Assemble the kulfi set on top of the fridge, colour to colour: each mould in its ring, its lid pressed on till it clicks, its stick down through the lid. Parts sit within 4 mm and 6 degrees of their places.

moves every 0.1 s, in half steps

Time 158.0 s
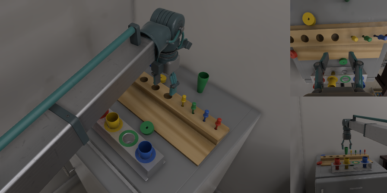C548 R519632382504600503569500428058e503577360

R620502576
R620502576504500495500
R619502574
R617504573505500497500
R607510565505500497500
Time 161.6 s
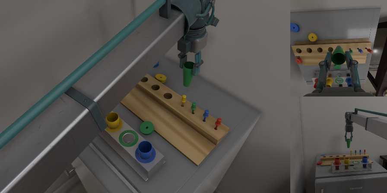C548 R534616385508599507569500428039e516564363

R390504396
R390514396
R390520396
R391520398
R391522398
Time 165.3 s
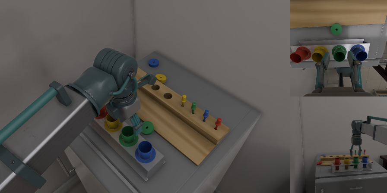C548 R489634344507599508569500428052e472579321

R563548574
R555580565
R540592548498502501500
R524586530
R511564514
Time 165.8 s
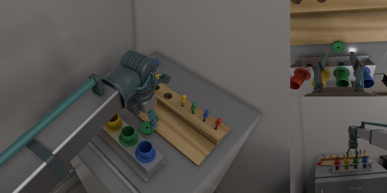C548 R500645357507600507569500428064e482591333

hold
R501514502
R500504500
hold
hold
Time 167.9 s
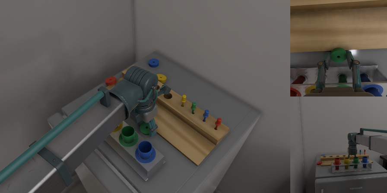C548 R501659358507600507569500427046e483601334

R499440498498500501500
R497402495493500507500
R492378491487500513500
R485368479483500518500
R472372466481500519500
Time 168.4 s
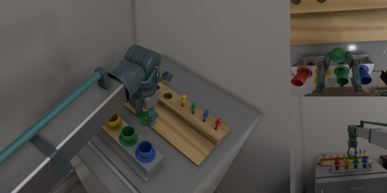C548 R500641357501600501569500427046e485585336

R451408441481500519500
R434452421481500519500
R434498421485500517500
R447524434487500513500
R468526461492500510500
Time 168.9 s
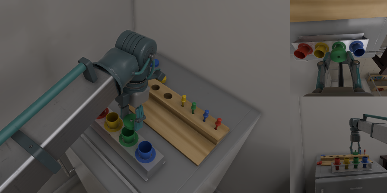C548 R489631344490599490569500427046e480577330

hold
hold
hold
hold
R500512500498500501500
R500522500497500502500
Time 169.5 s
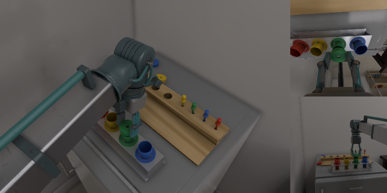C548 R487633342487598488569500427046e480579328

R500530500
R500530500
R500528500
R500528500
R500528500
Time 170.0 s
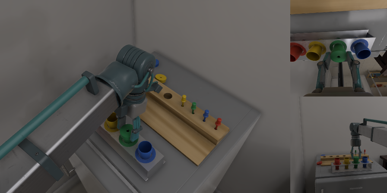C548 R487638342486598487569500427046e481584329

R498534501
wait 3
R498532501
hold
hold
R500516500
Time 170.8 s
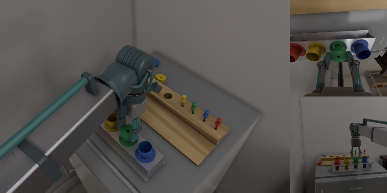C548 R487639342487598487569499427046e481585330

R500504500499500503512
R500500500
hold
R499494498500500500500
R500492500
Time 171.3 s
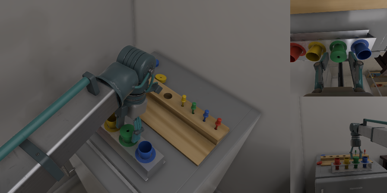C548 R487639342486598487569500427058e481584329

R505476508
R511458521
R522460554502498499500
R535478589503494498506
R544504619506492499500
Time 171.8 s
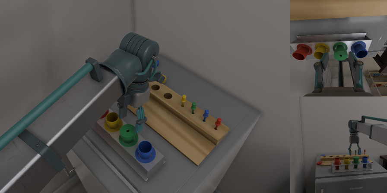C548 R490633348487598487569500428058e483579335

R548520630508492497500
R548528633508492497500
R548530633507492496500
R548530633507492496500
R548530633507492496500
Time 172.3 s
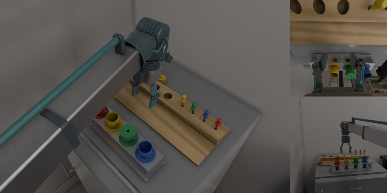C548 R500637375489599491573502432064e492583359

R547530631508492497500
R548530633508492497500
R549530632508492497500
R549530632507492496500
R547532628507492496500
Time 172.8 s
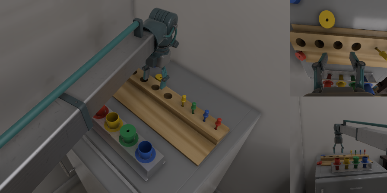C548 R510643401491599495577503436064e502588383

R545536625507492496500
R537538604507492496500
R527538577
R516528544503496498500
hold
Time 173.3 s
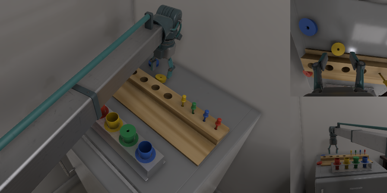C548 R517651421494600498580503440064e508594401

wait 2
R500500500
hold
R500510500
R498526501
R497540499
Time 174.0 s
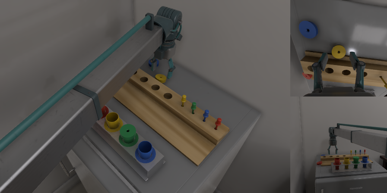C548 R518653422494600498580504441064e508596401

R498544501
R500534500
R500518500
hold
hold
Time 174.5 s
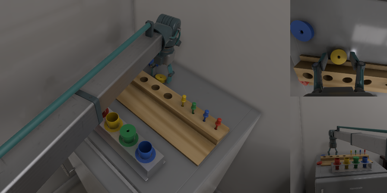C548 R517659422494600498580504441064e508601401

R500500500500500500468
hold
hold
hold
hold
hold
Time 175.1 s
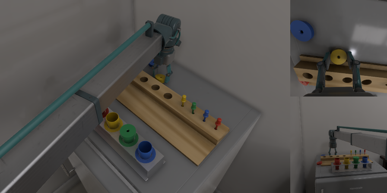C548 R518659422494600498580504441046e508601401

hold
hold
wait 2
R498474497
R495444492502500499500
R482412471503500498500
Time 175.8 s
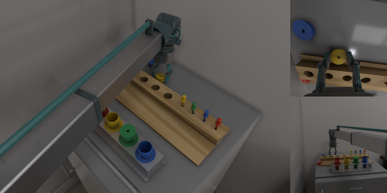C548 R517656421494600498580504441046e508598401

R468398449507500496500
R452406424506500494500
R441418405507500493500
R432438391506500494500
R426452386507500493500
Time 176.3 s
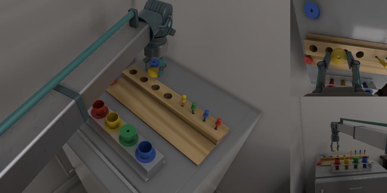C548 R508638407498600503581503441046e496582384

R424464382507500493500
R423470381507500493500
R425472380506500494500
R424474378505500492500
R424476378505500492500
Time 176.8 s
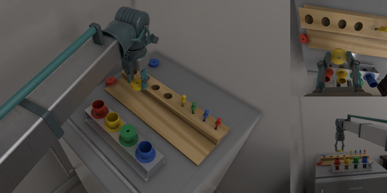C548 R493631383503600508581502441046e478577357

R422478379505500492500
R423486381507500493500
R426496386507500493500
R442518407
R459532434504500495500
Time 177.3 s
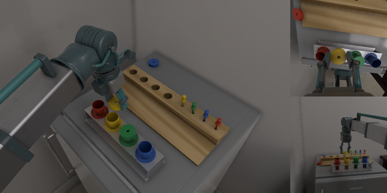C548 R477629360509599513581500441046e460576331

R479532463
hold
hold
R500502500
hold
hold
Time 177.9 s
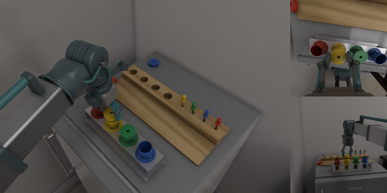C548 R475633355510599513581500441046e457580326

R500510500
R500520500498500501500
R500528500
R500528500
R500528500
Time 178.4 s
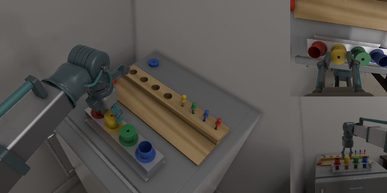C548 R475637355509599513581500441046e457583326

R500528500
R500528500
R498534501
R498536501
hold
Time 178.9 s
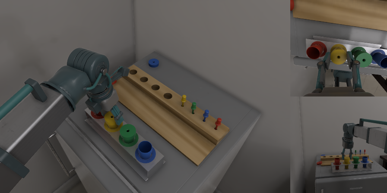C548 R475638355510598514581500441046e457584326

R501534502
hold
hold
R500518500
R498504501498500504511
R498502501
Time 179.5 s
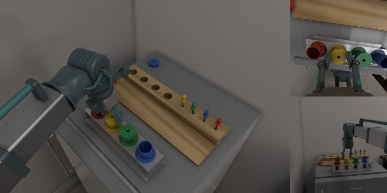C548 R475638355510599513581500441046e457584326

hold
R500498500500500500500
hold
hold
R500496500
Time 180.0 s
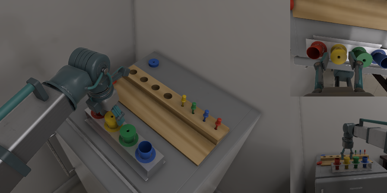C548 R474638355509599513581500441057e457584326

R498476501
R495456508
R489450540494504499500
R482462577491508496506
R479488610487510494500
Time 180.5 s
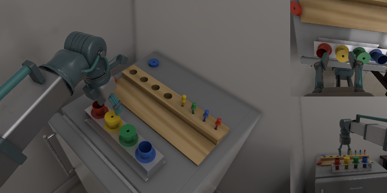C548 R473631362511599510579498439057e456578332

R477510625484512493500
R478526627484512493500
R478534627486512492500
R476538628486512492500
R476538628486512492500
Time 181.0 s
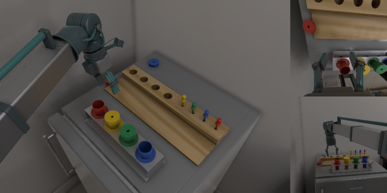C548 R469636388516599498573487433063e451581362

R478536627486514492500
R478536627486512492500
R479538624486512492500
R478540620487512491500
R484542599489510493500
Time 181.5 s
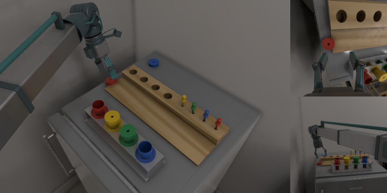C548 R464644413520597487566476429063e446588394

R488542571491508494500
R497530540
R497516518
hold
hold
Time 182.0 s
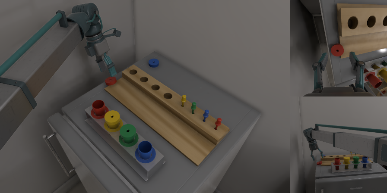C548 R464648420522596483564473428063e444594406

hold
R505530497
R507558493
R509568492
R507556493
R505530497
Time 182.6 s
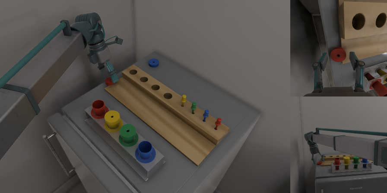C548 R465657419522596483564473428063e445602405

hold
hold
R500500500500500500468
hold
hold
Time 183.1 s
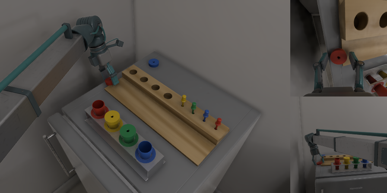C548 R465659419522596483564473428057e445603404

hold
hold
hold
hold
hold
R504478488
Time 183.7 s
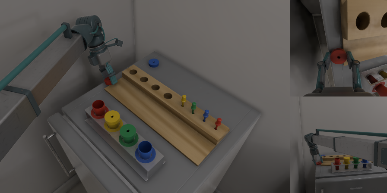C548 R464659420522596484564473428046e445603405

R505456478
R503432451502500503500
R496426429507500507500
R494428404512500511500
R495432390513500513500
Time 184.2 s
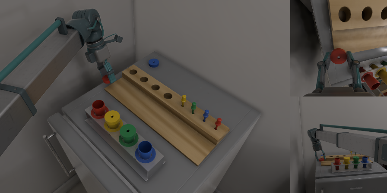C548 R464648410519597486565477427046e446593394

R494436386513500513500
R494440386513500513500
R493442384512500511500
R495442383513502513500
R492450382510500513500
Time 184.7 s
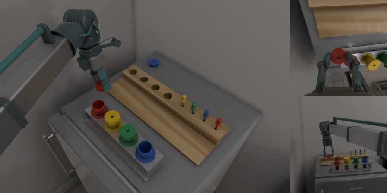C548 R463635386511599496566490426046e448581366

R496460387510500513500
R495488409509500511500
R497512436508500509500
R498520466
hold
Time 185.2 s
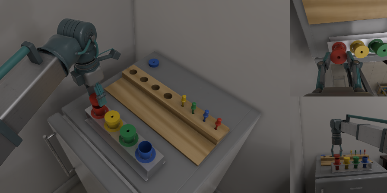C548 R462633369503600502567499425046e450578345

hold
hold
R502512499
R502522499
R502528499
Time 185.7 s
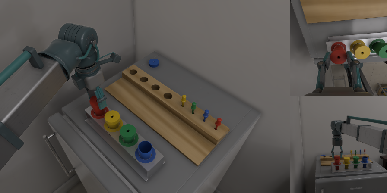C548 R462635369503600502567500425046e450580344

R500528500
R500528500
R500530500
R500530500
R500534500
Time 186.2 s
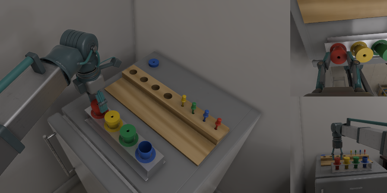C548 R462638368504600503566500425046e450584344

hold
hold
R501534502
hold
hold
R500516500
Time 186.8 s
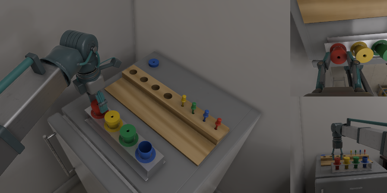C548 R462639368504600503566500425046e450584344

R500504500498500501512
R500502500
R500500500
hold
hold
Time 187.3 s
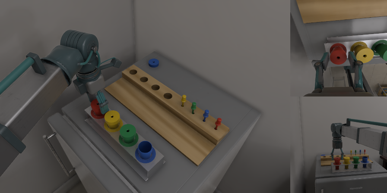C548 R462639368504600502567499425056e450584344

hold
R500496500
R503478505
R510458515
R527460547503500498500
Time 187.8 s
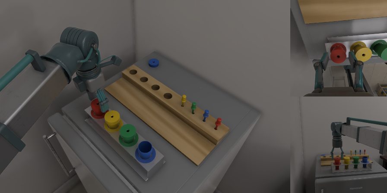C548 R463636369504600502567499425058e451581345

R547476579506500494506
R562500607507500493500
R569514617509498492500
R571520621509498492500
R570524619510498489500
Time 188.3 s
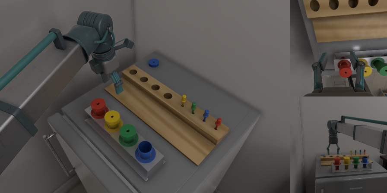C548 R474634388508599507567500426064e459580361

R571524621510498489500
R570524619510498489500
R570524619511498491500
R570524619511498491500
R570524619511498491500
